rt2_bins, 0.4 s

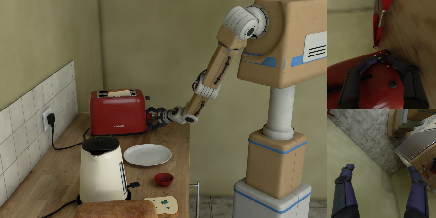R 365 -368 1399, 0 0 -100, 0 100 0, 126, tips 0 -74 146, 0 74 147. L 579 256 953, 94 6 -33, -34 8 -94, 23, tips 0 22 146, 0 -18 146. Camera -795 1341 1621, 71 -62 -33, -66 -75 0

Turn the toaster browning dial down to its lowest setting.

0 128 128 128 128 128 128 0 128 128 128 128 128 128 128 128 128 128 128 128 125 128 144 127 128 114 128
